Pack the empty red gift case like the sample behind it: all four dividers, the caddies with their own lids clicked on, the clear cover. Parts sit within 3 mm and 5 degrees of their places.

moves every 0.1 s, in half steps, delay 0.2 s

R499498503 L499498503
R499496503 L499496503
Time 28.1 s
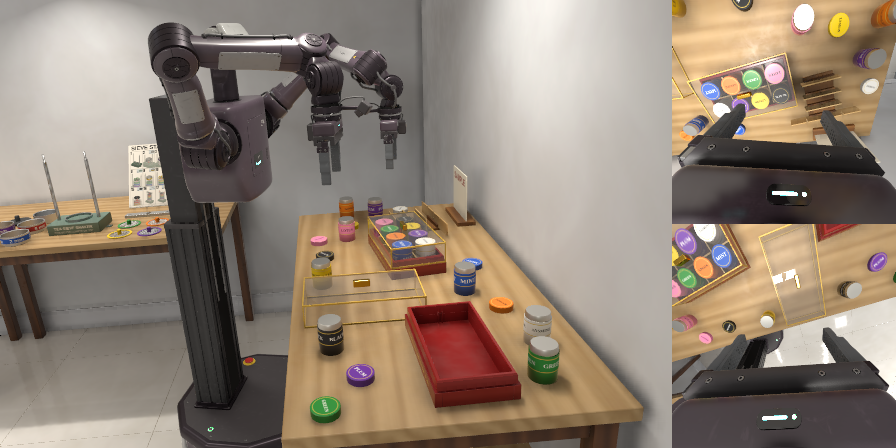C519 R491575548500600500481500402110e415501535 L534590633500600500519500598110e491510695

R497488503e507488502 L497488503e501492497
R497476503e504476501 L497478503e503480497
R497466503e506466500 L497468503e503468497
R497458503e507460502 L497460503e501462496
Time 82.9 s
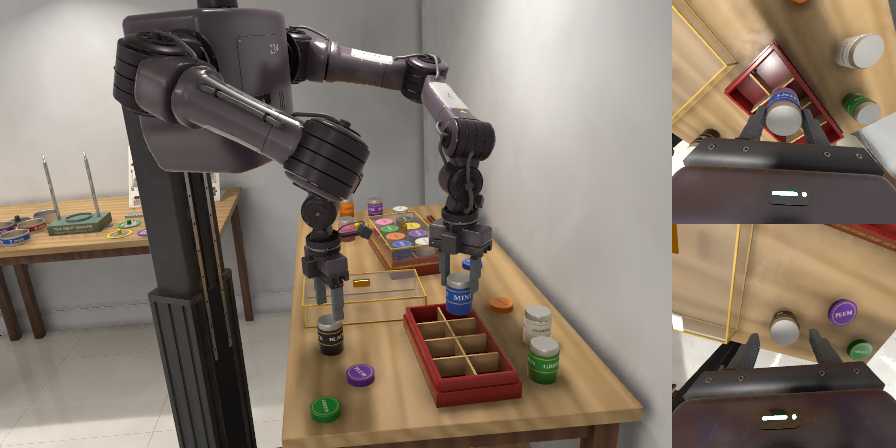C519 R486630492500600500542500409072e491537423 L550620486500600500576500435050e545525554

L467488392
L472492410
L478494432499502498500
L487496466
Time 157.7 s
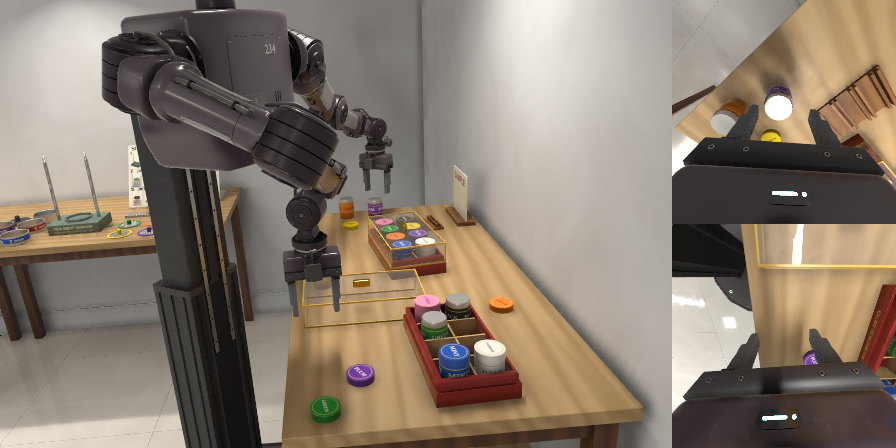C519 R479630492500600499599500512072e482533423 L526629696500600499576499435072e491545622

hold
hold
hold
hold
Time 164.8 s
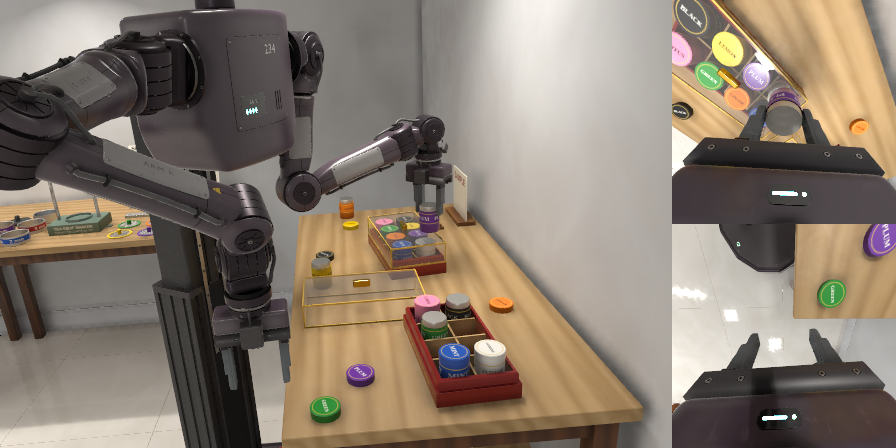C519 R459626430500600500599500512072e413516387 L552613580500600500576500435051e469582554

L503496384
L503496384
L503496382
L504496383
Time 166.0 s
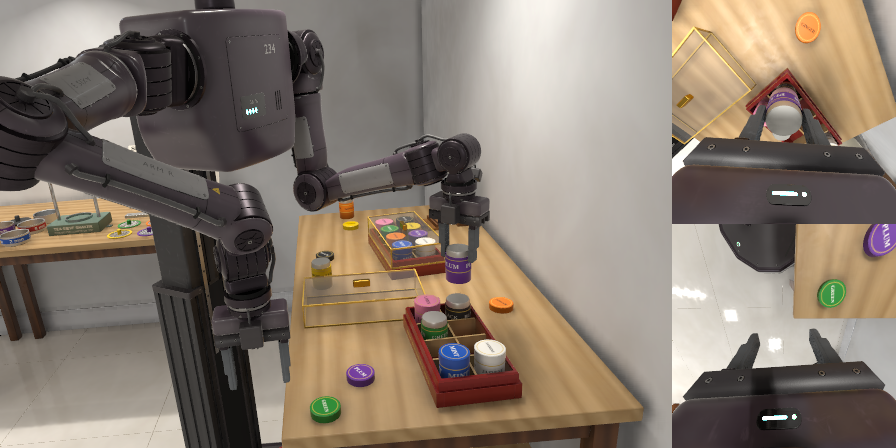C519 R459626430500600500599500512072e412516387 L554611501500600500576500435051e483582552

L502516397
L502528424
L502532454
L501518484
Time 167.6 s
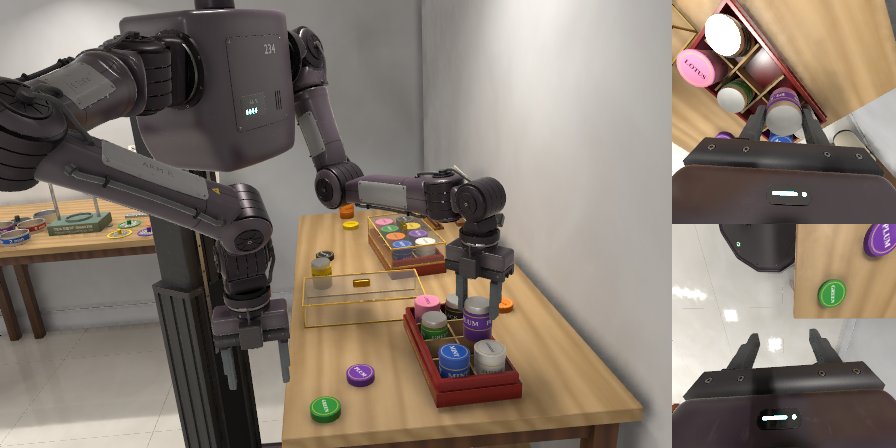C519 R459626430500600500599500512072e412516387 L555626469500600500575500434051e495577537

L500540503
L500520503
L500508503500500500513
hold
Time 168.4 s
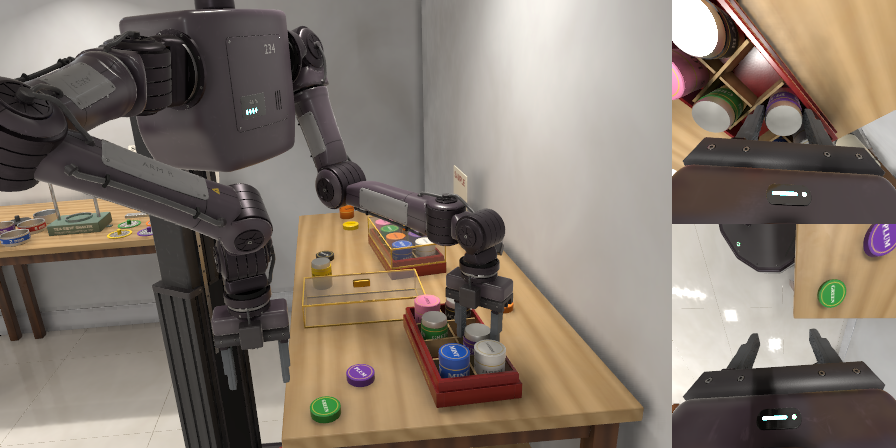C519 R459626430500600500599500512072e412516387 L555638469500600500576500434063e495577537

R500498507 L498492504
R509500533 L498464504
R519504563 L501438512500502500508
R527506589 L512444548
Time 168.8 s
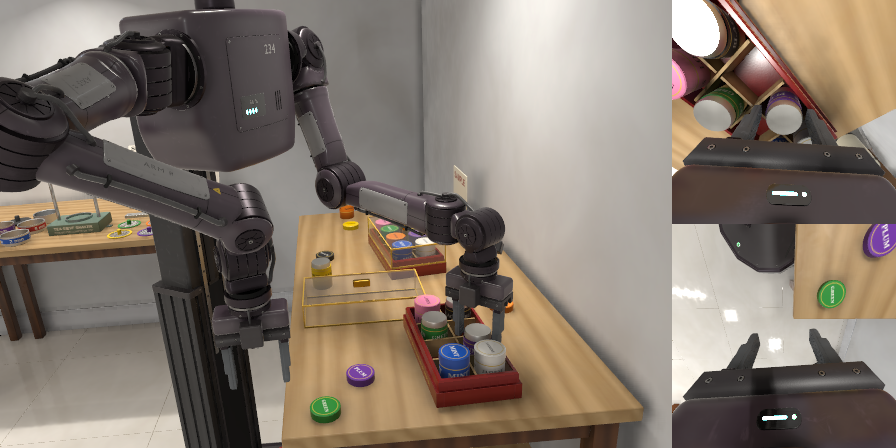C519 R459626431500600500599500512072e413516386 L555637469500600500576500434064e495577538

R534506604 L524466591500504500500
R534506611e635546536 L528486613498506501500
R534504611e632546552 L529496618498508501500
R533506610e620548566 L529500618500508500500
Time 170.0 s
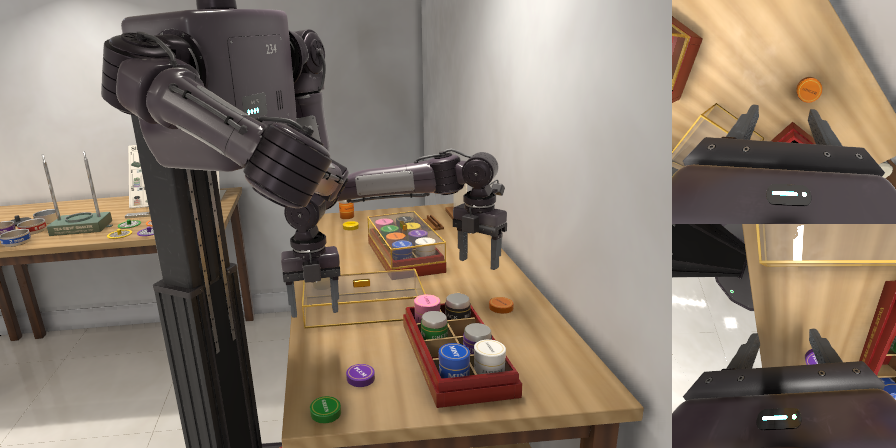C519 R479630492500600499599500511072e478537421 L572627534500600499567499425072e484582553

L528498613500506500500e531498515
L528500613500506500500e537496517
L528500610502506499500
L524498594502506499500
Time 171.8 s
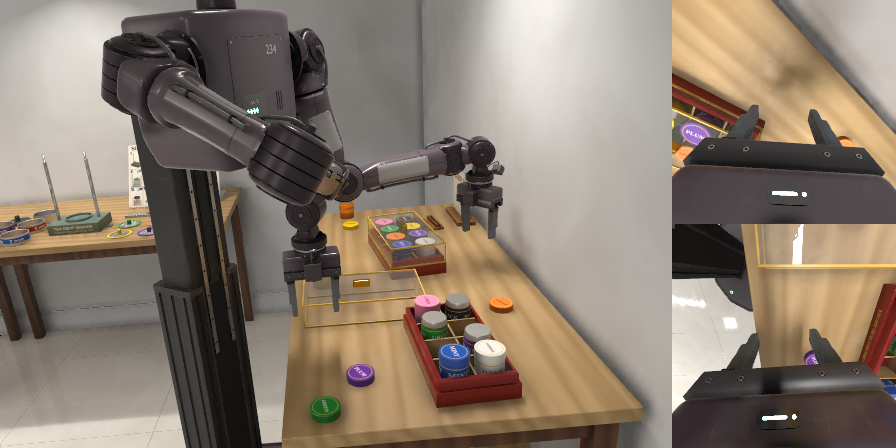C519 R479630492500600499599500511072e479537423 L583628577500600500560500420072e495580560

L497430500
L497420500
L497430500
L497450500
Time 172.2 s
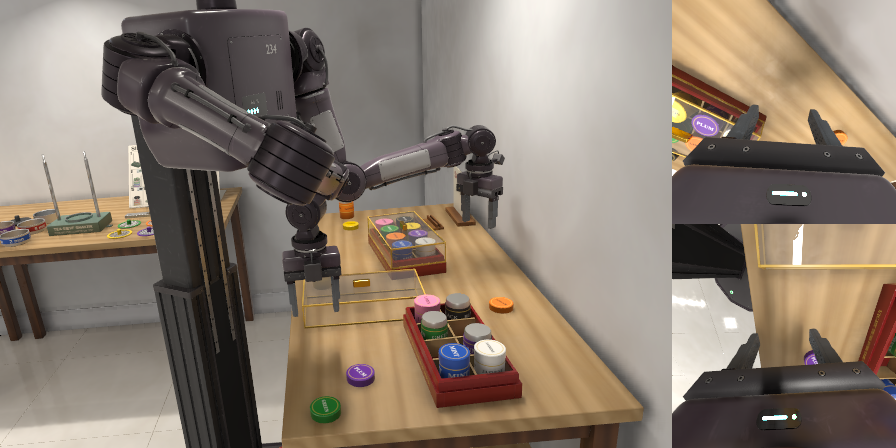C519 R479630492500600499599500511072e479537423 L583619577500600500560499420072e497580558

L497472500
hold
hold
hold
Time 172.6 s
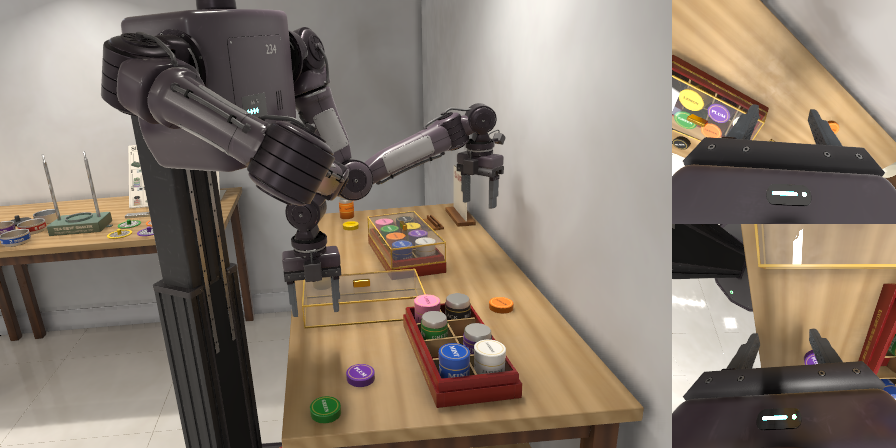C519 R479630492500600499599500511072e479537423 L583607578500600500560500420072e500579556

B500501503
B499504511
B498508522
B496512534
R499498506500500500500 B495516545
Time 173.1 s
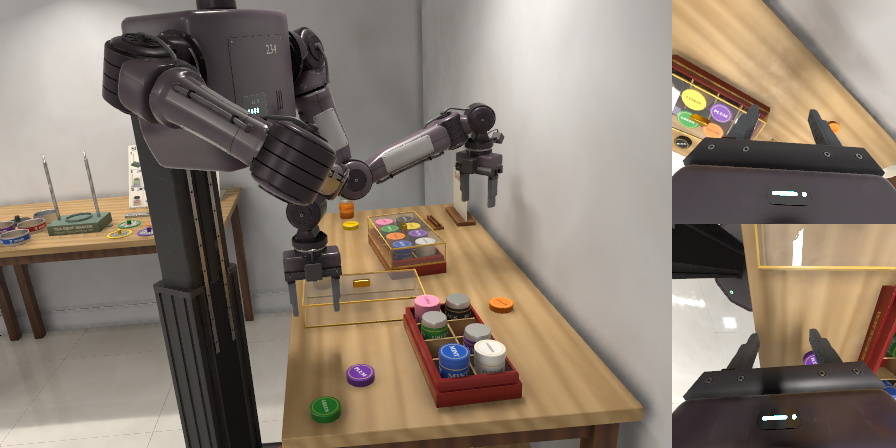C519 R479630493500600500599500512072e481537424 L583607580500600500561500421072e500578557

B494519554
B494522562
B493524568
B492526572
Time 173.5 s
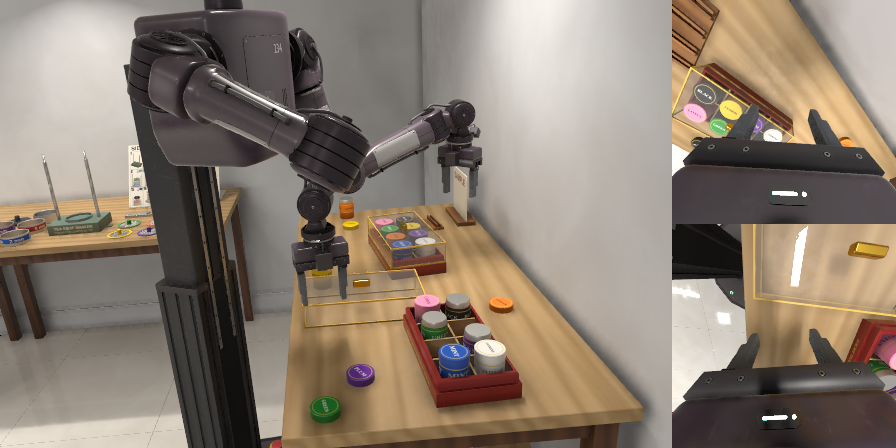C519 R483630506500600500597500525072e494537438 L574607606500600500571500429072e495579573

B491526575
B491527577
B491526576
B492525573
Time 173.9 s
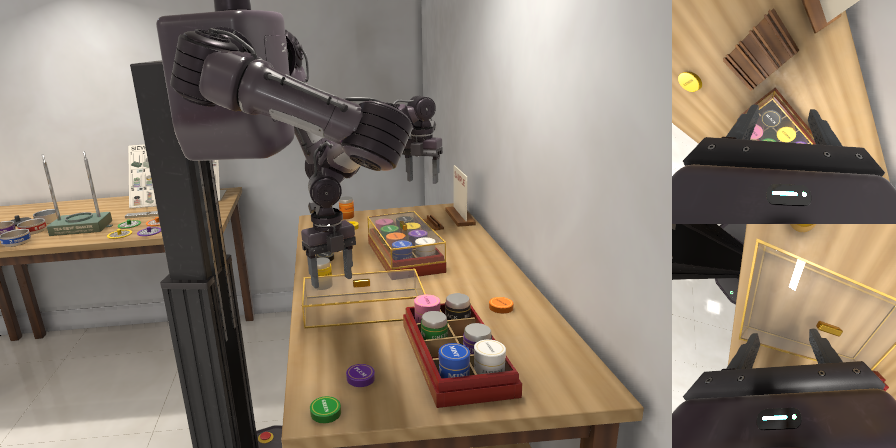C519 R487630529500600500589500546072e512537465 L554608647500600500584500446072e484579596

B492524567
B493522561
B494519553
B496515544
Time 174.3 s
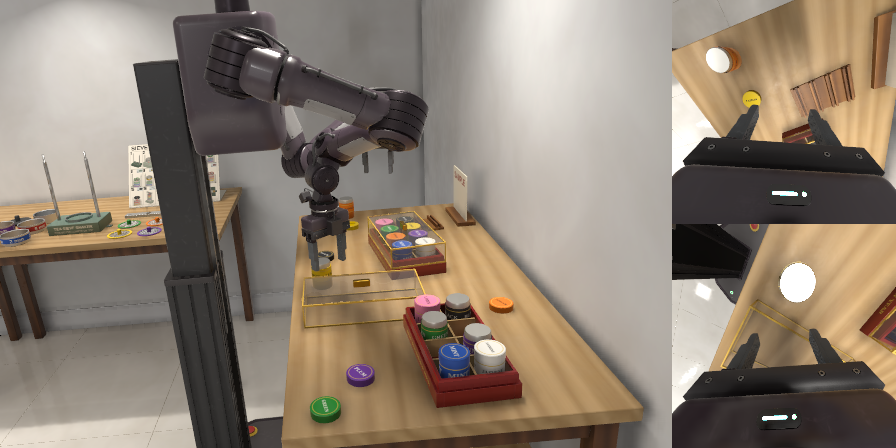C519 R485630553500600499576500565072e524537495 L524607682500600499594499467072e467579617

B497512534
B498508523
B499503511
hold
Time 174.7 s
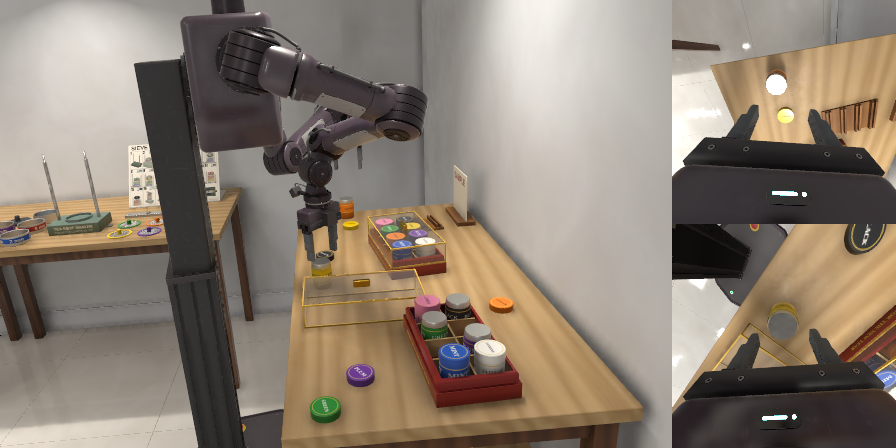C519 R481630567500600499567500575072e528537515 L501607701501600499598499480072e454579628

hold
hold
hold
hold
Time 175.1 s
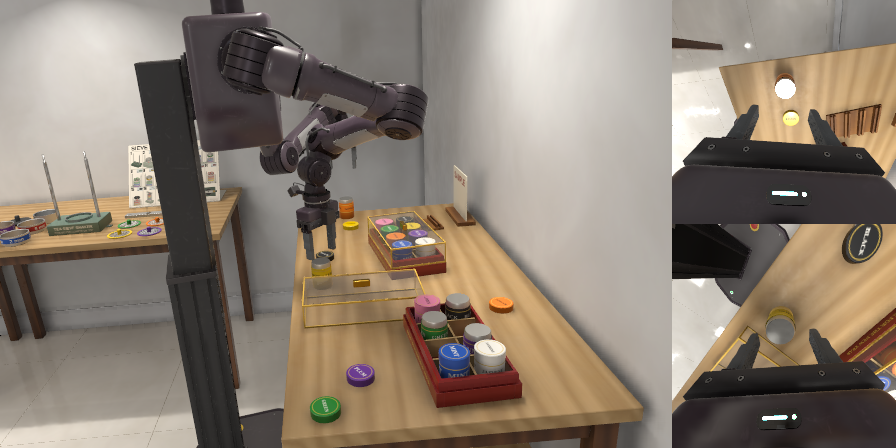C519 R480630568500600500565500576072e528537518 L498607702500600500598500482072e452579630

hold
hold
hold
hold
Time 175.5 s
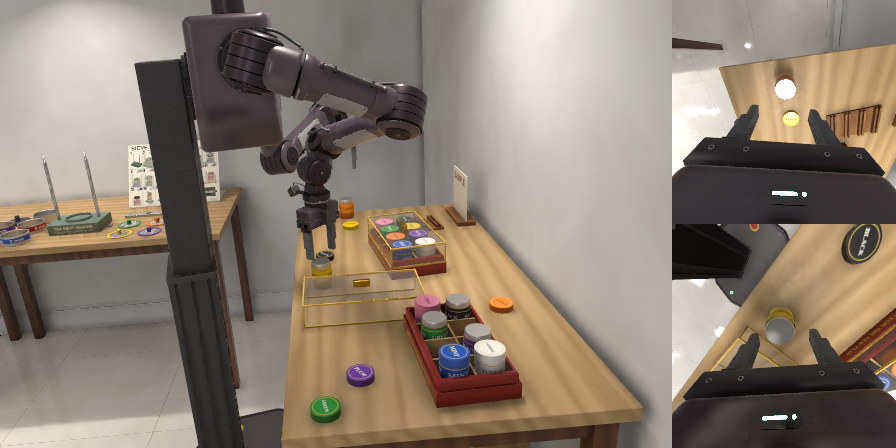C519 R480630569500600499565500576072e528537518 L498608703500600500598500482072e452578630

hold
L500496500
L503490506506504499500
L510482515514508498500
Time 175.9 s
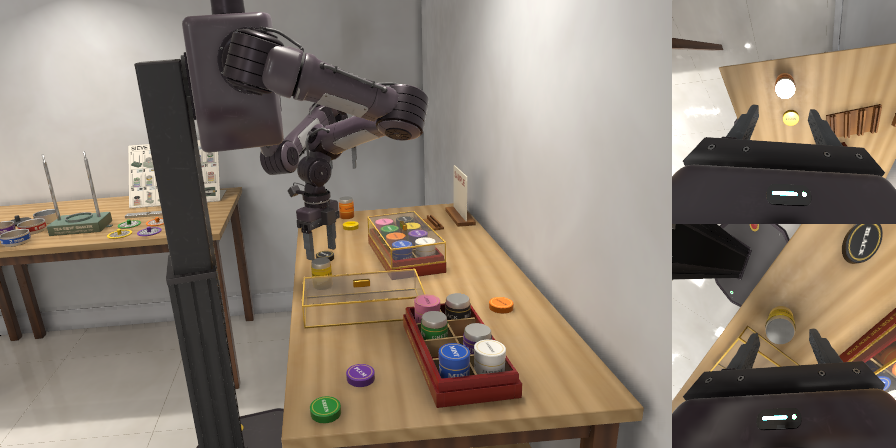C519 R480630568500600500565500576072e528537518 L498607702500600500598500482072e452579630

L519470523522512499500
L529458528529516497500
L541450529535522496500
L553440529539530495500
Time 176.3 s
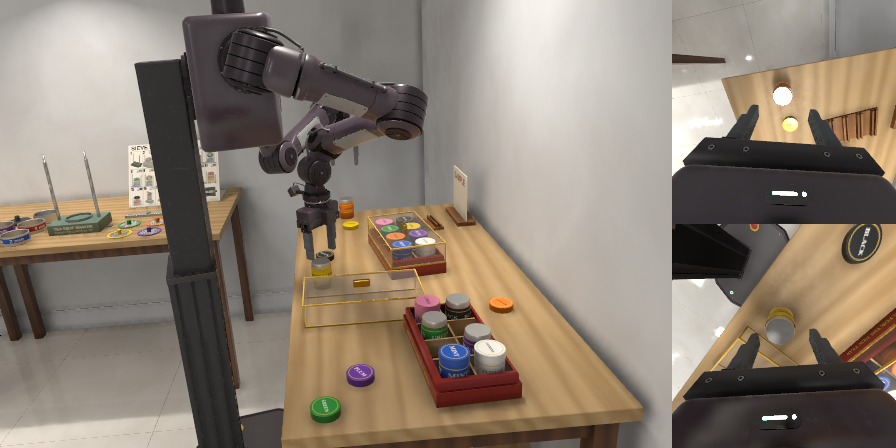C519 R480630568500600500565500576072e528537518 L501604706501600510597501477072e451578632

L568432521543536493500
L584430506546540490500e480486550
L596430490544544489500e483480556
L601440468540548489500e482474564
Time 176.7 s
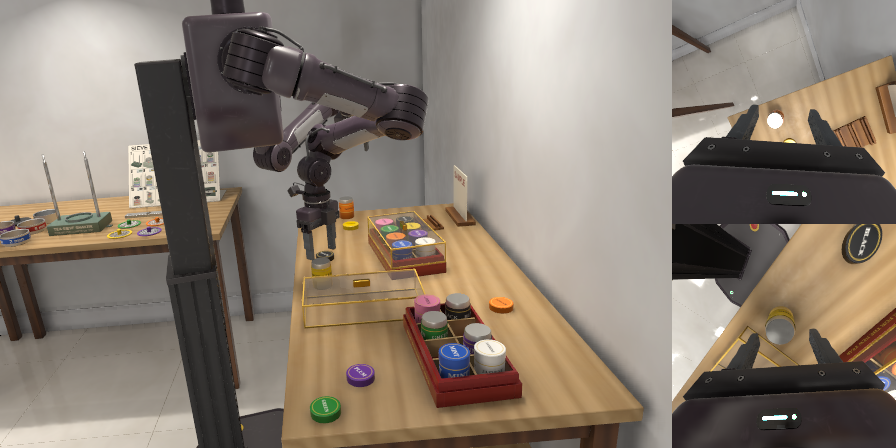C519 R480630568500600500565500576072e528537518 L513591712510592537590507457072e445577640

L596458443535554492500e479468568
L583484418526560499500e477464568
L561518399517564506500e476456567
L535548394505556509500e477448570
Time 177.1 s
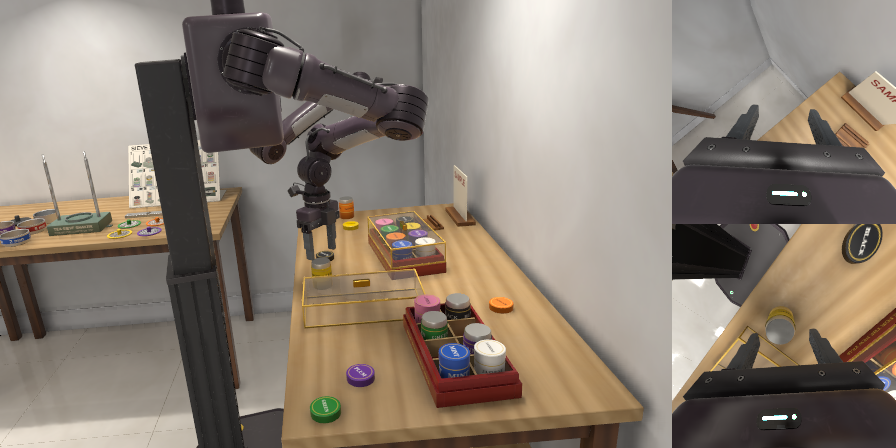C519 R480630568500600500565500576072e528537518 L535579706533576555570519431072e441572653

L517564413485532504500e490444565
L506562448468504500500e505446555
L497554477460484499500e512448546
L485552494458474501500e511448542
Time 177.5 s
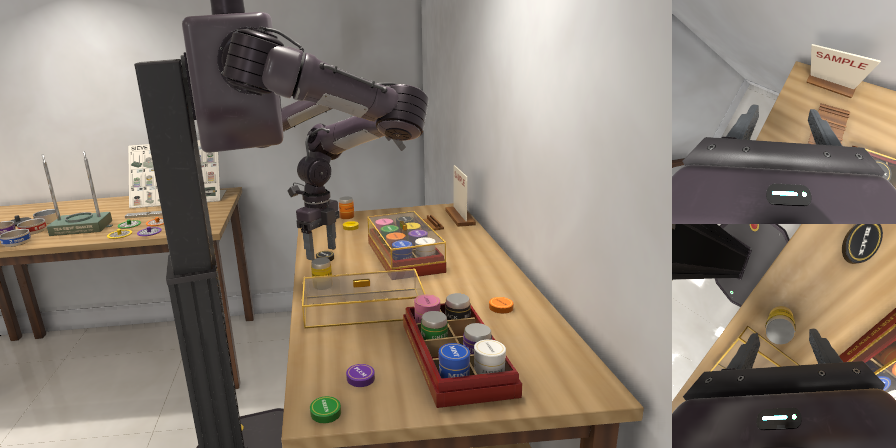C519 R480630568500600500565500576072e528537518 L544588685549576543539524411072e436561668

L469550504459468505500e507448539
L454546514461462509500e504448535
L443540523464456514500e502450531
L434536528468452516500e501452526
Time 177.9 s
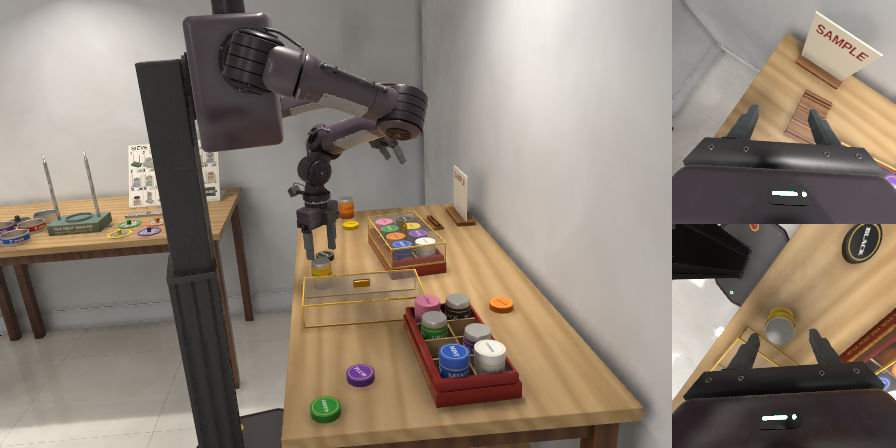C519 R480630568500600499565500576072e528537518 L541601683542587525554498416072e438550677

L427530533472450517500e499456522
L425522537474448517500e494458519
L425516537478448515500e494464515
L427510533482450516500e494466513
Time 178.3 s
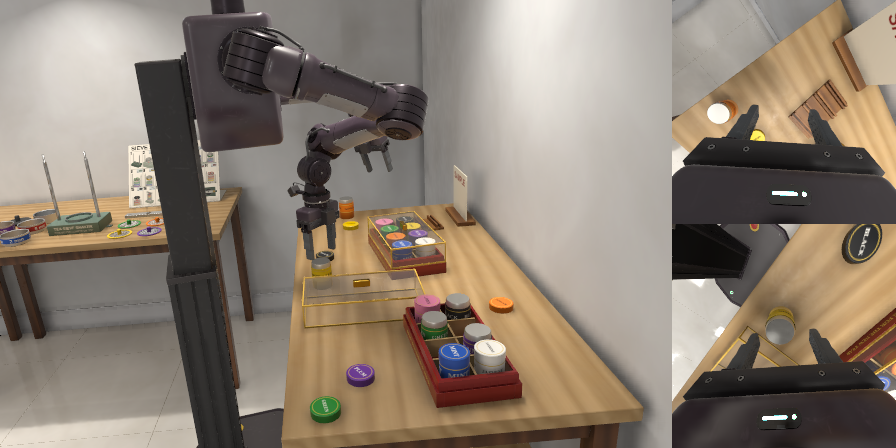C519 R480630568500600500565500576072e528537518 L527609690524596514581488443072e436539684

L432504530484452514500e495470511
L440500527486456512500e495476507
L449498522491464511500e497482506
L456496517493470511500e500486504
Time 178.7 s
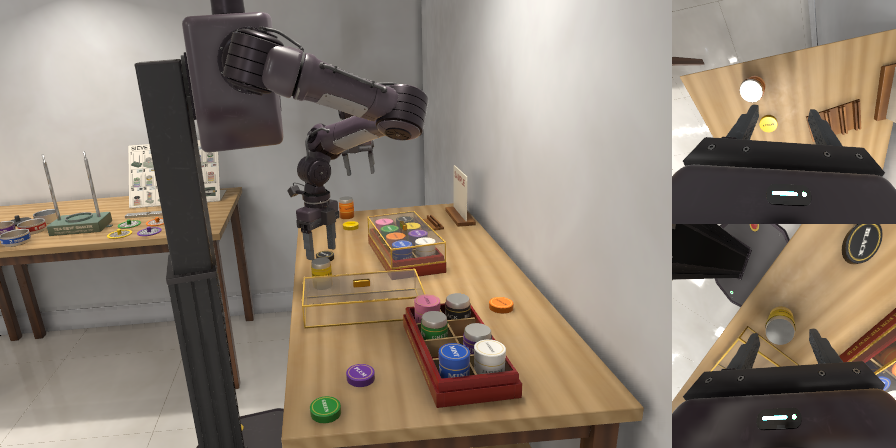C519 R480630568500600500565500576072e528537518 L512612698509599506598492479072e433530687

L466496512495478507500e500492502
L479498505498486504500e502498500
L488498501500492502500e504500500
hold
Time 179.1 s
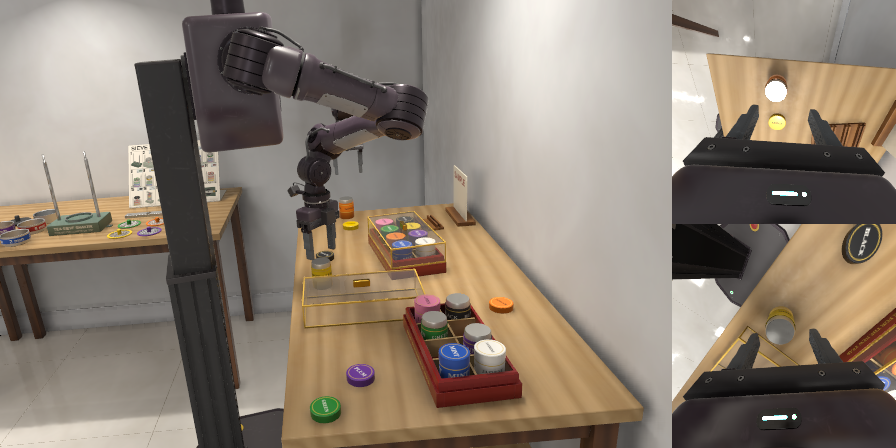C519 R480630568500600500565500576072e528537518 L502612703501600501600499503072e432526688

hold
hold
R495520493
R491542489
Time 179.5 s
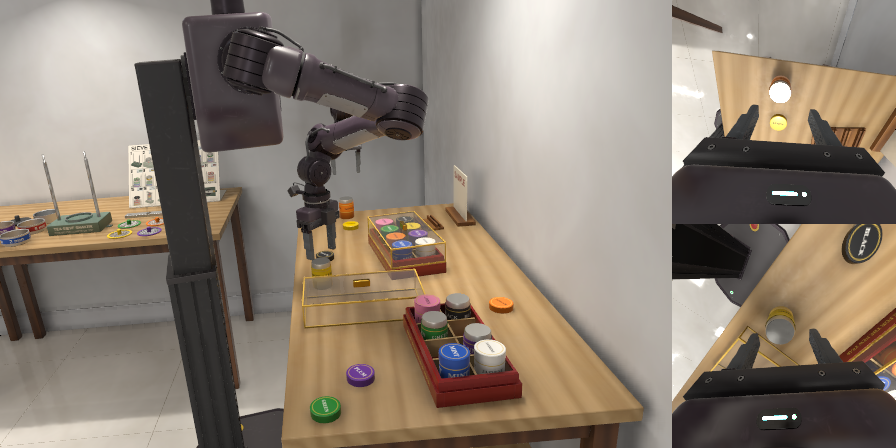C519 R480630568500600500565500576072e528537518 L501612703500600500600500507072e431525689

R495546491
R499540496502498500460
R499524496502498500460
R499506496500500500460
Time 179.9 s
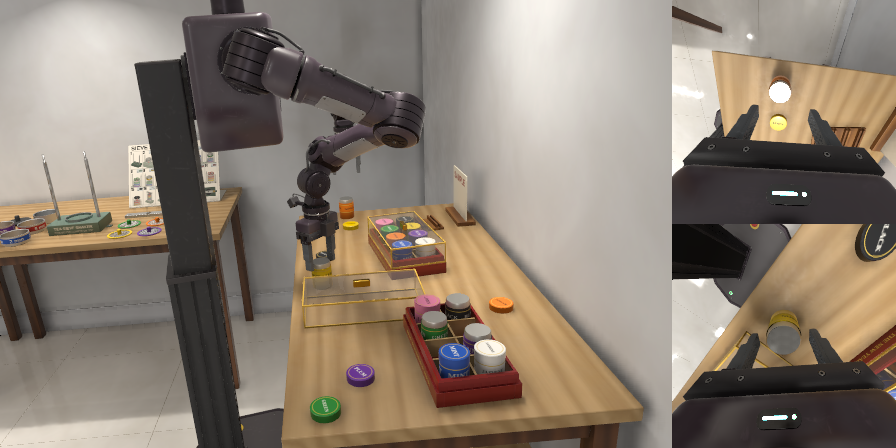C519 R479638567500600500565500576072e526541517 L501612703500600500600500507072e431525689

hold
R498498500500500500460
R498500500500500500460
R498494498500500500490 L496504498
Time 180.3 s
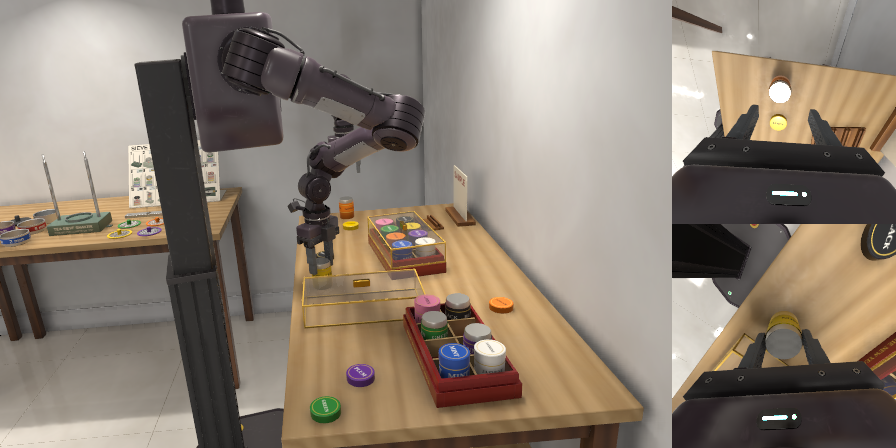C519 R479640567500600500565500576051e526542516 L501612703500600500600500507072e431525689

R500464496500500500490 L494534497
R505430491500500500490 L490566497498498500500
R524414471e531434474 L488578497
R545416447e538406450 L488570497
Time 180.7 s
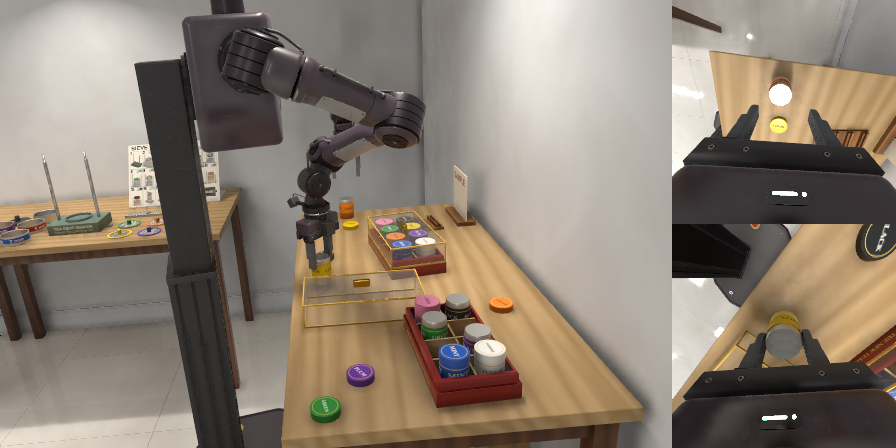C519 R479635567500600500565500576051e526541516 L501618703500600500600500507072e432527688

R563438427e527416413 L492540497
R573462412500500500500e509434378 L497510496
R576480407e487456361
R578492407e469468361
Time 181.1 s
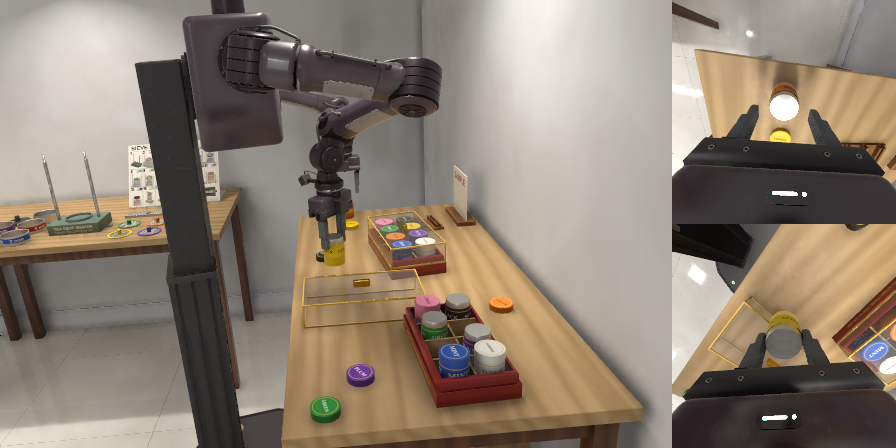C519 R491619555500600500565500576051e533524504 L499630703500600499600500508072e433532687

R578498407
R580500409
R582500409
R580500407
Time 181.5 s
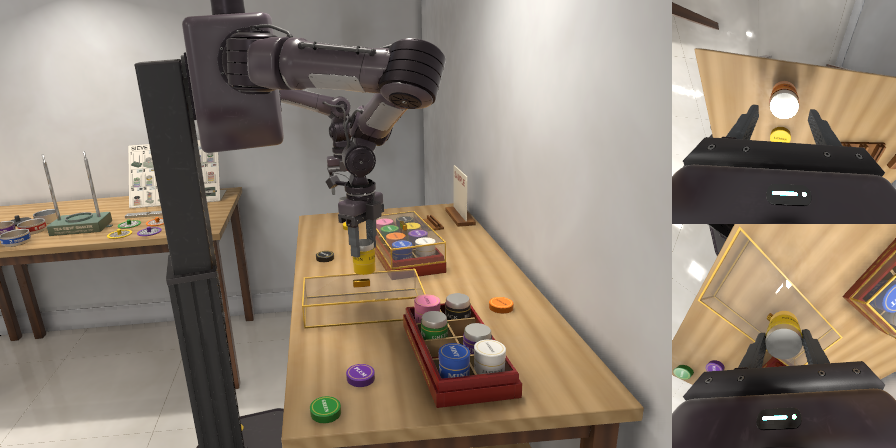C519 R508618534500600500565500576051e527516473 L499630703500600499600500508072e433532687

R580498407
R580498407e450482445
R580500407e460486465
R580500409e471488474
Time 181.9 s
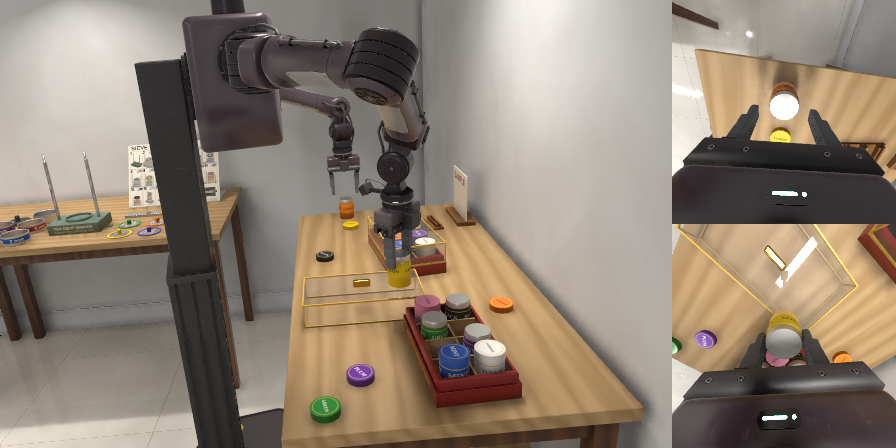C519 R527618515500600500565500576051e513511454 L499630703500600499600500508072e433532687

R580498409e474496481
R578498411
R564500423
R550498442
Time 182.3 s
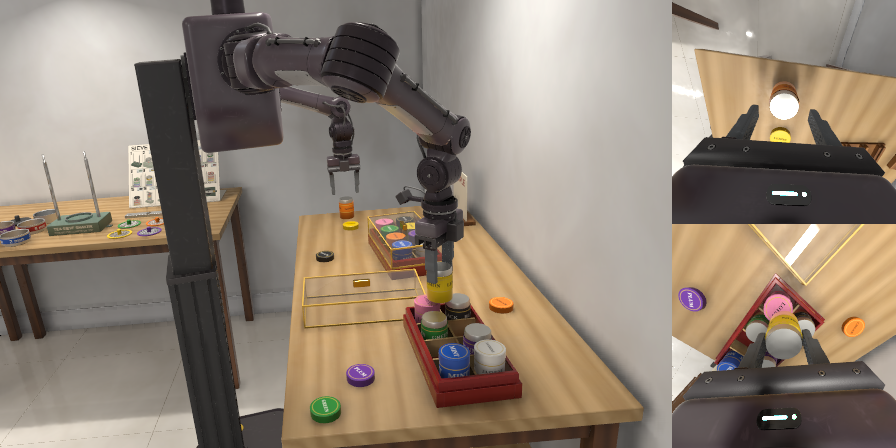C519 R545618495500600500565500576051e505509446 L499630703500600499600500508072e433532687

R524498469
R505498491
hold
R498498502
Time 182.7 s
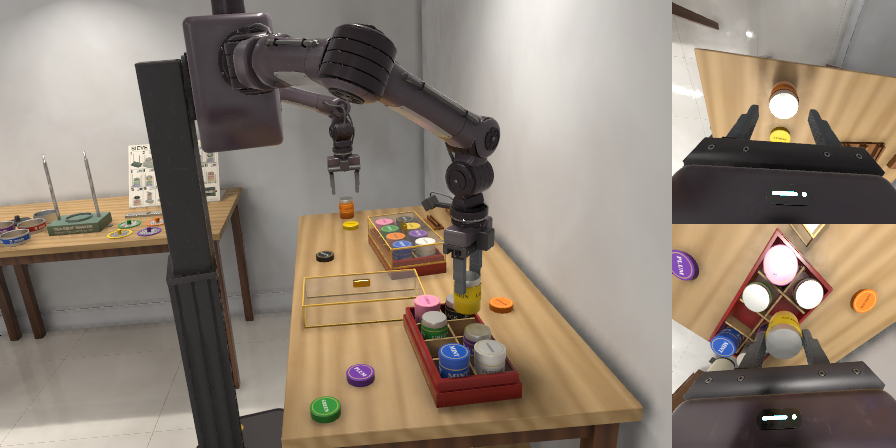C519 R554618484500600500565500576051e504509446 L499630703500600500600500508072e433532687

hold
hold
R498528500 L498510498
R498558502500502500500 L498520498
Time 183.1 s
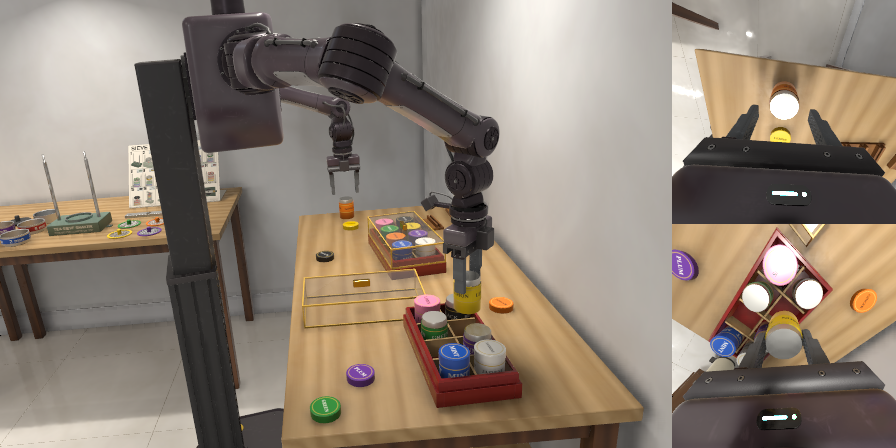C519 R554618485500600500565500576051e504509446 L499630703500600499600500508072e433532687

R498572502 L498526500
R500570500 L500526500
R498556500500500498500 L498522498
R496538500 L496520498
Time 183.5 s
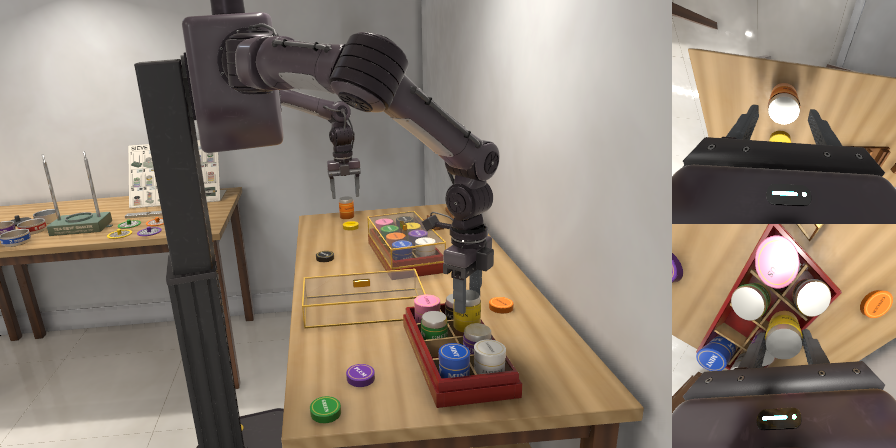C519 R554630485499600500565501576051e508512449 L499634703500600499600500508072e434534686

R496520500 L496520500
R498508500500500500514 L496518500500500500460
L498510500502500500460
L498502498500500500460
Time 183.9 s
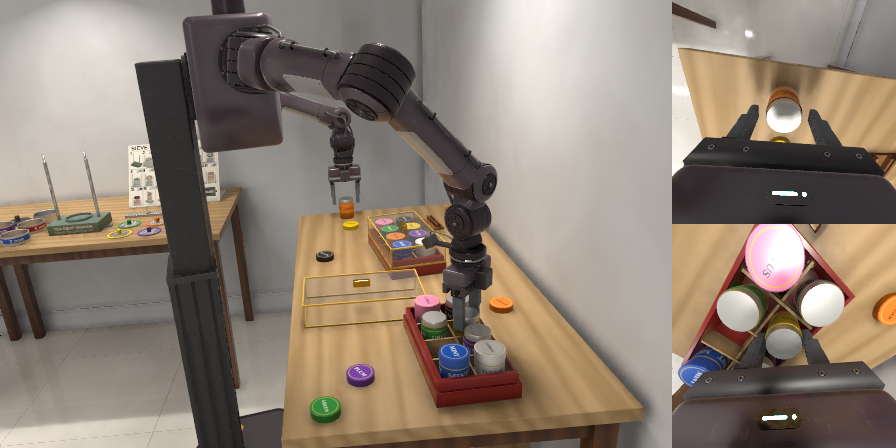C519 R554638485500600500565500576051e511516452 L499639703500600499600500508072e435536685

L498498498500500500460
L498498498500500500460
L498498498500500500490
R498494498 L498492498500500500490
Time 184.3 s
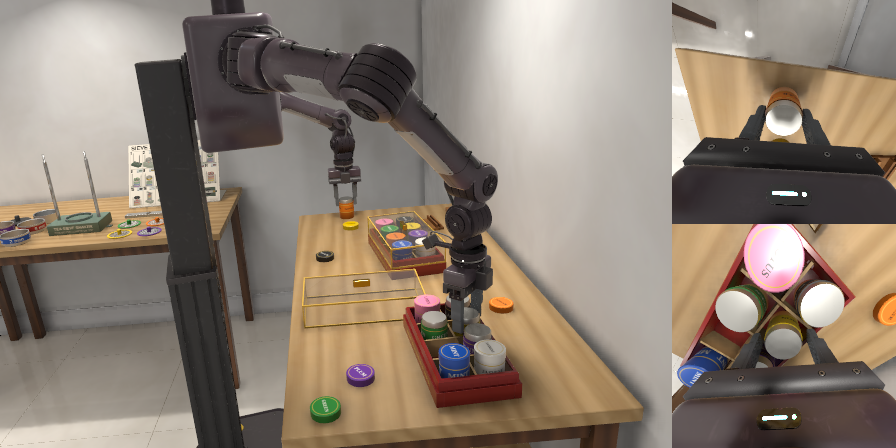C519 R554638485500600500565500576065e511516452 L499640703500600500600500508051e436537685

R500466500500502500500 L498460498500500500490
R505438509500508500507 L501424494
R524450535500532500500 L505400478
R545480562500556500500 L513394457500502500500
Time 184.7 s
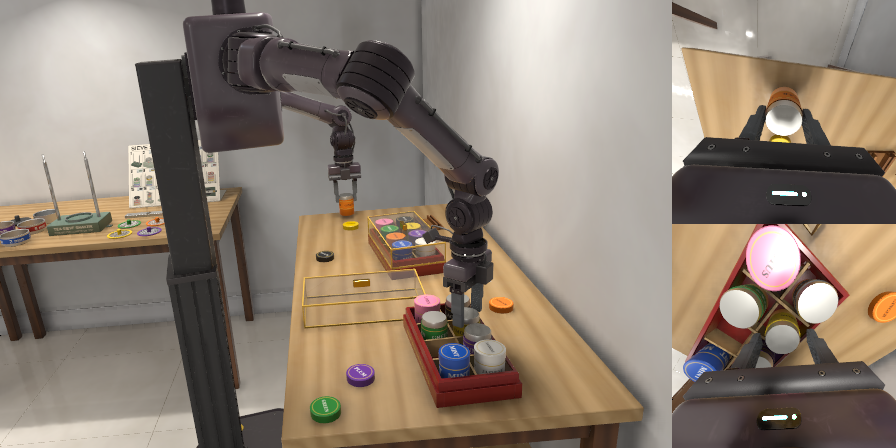C519 R554633486500600500566500575065e510515451 L499635703500600500600500508051e435535685

R557498576500568500500 L527410431500504500500e511474507
R559506578500570500500 L537434410500506500500e528478505
R557508578500570500500 L542458392500508500500e544488501
R555508575500568498500 L541476384498508500500e557496497
